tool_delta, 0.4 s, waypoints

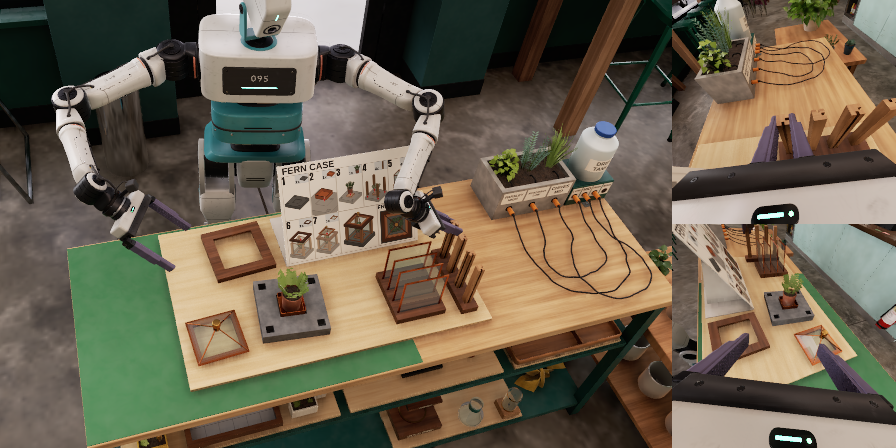R -262 1400 1119, 78 62 -11, -15 0 -99, 128. L 498 1438 1284, 76 60 25, 31 0 -95, 19. Base. Camera 1600, 8 75 66, 99 -11 0

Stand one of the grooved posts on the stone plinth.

L528494450490500507481 B500500500
